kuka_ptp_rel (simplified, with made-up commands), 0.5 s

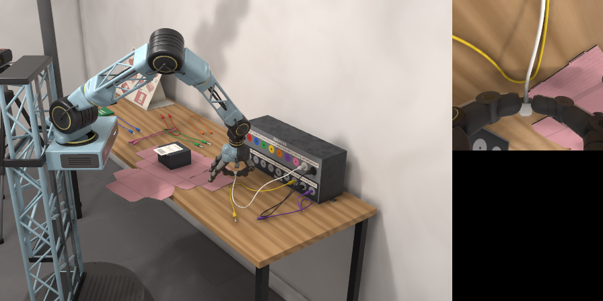R joints 30 52 42 111 -31 30 -151, 670 107 55, -2 29 -96, -100 3 3, 10, tips 0 -19 159, 30 100 174, 0 14 160, -30 100 174. Torso joints 538. Base. Camera 611 -1929 1112, 1 91 -42, 100 -1 0

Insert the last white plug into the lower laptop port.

PTP_REL {A1 0.10, A2 -0.23, A3 0.22, A4 0.07, A5 0.10, A6 0.18, A7 0.04}
GRIP(0.0)
SET_thumb({thumb_x 0.0, thumb_y 1.0, thumb_z -0.3})
SET_index({index_x 0.0, index_y 0.5, index_z -1.3})
SET_middle({middle_x 0.0, middle_y -0.8, middle_z -1.0})
SET_ring({ring_x 0.0, ring_y -1.2, ring_z 0.5})
